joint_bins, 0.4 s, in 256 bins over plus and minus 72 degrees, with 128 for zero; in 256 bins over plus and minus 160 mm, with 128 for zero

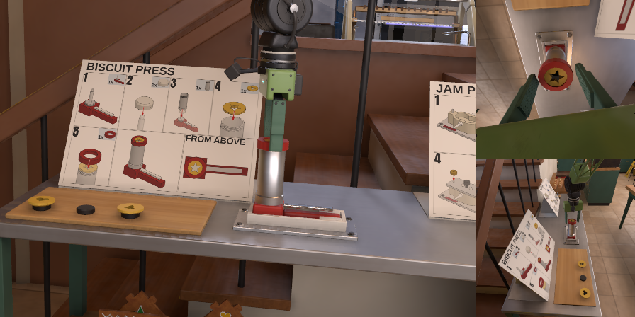R joints 3 55 83 0 41 14, 992 -48 155, 0 0 -100, 30 95 0, 69. Torso joints 812. Base. Camera 501 -1031 373, 39 90 -22, 92 -38 5

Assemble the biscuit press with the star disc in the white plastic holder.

128 128 128 128 128 134 104 128 128 128 128
